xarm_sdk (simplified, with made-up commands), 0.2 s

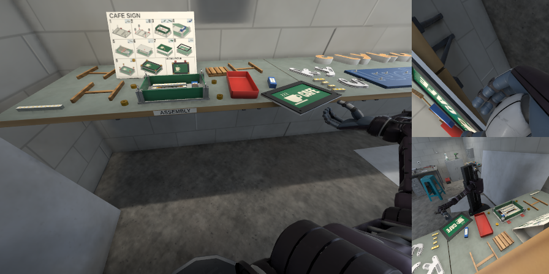R 315 -672 829, 92 9 39, 40 -8 -91, 30, tips 12 18 104, 18 60 105, 3 61 105, -11 61 102, -23 63 92. Base. Head -28 42. Camera 123 -42 1099, 66 -34 -67, -47 -89 0
arm.set_servo_cartesian([314.8, -672.5, 828.9, -66.8, -6.2, -86.9])
arm.set_gripper_position(313)
arm.move_thumb(12.3, 18.3, 104.2)
arm.move_index(18.1, 60.3, 105.4)
arm.move_middle(3.4, 60.7, 105.5)
arm.move_ring(-10.6, 60.8, 102.4)
arm.move_little(-23.3, 62.9, 92.0)
base.move(0.0, 0.0, 0.0)
head.move(-27.7, 42.0)

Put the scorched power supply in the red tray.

arm.set_servo_cartesian([304.4, -672.9, 829.4, -66.8, -6.2, -86.8])
arm.move_thumb(12.1, 18.3, 104.0)
arm.move_middle(3.3, 60.8, 105.6)
arm.move_ring(-10.6, 60.3, 102.3)
arm.move_little(-23.4, 63.1, 92.0)
base.move(0.3, 0.1, 0.0)
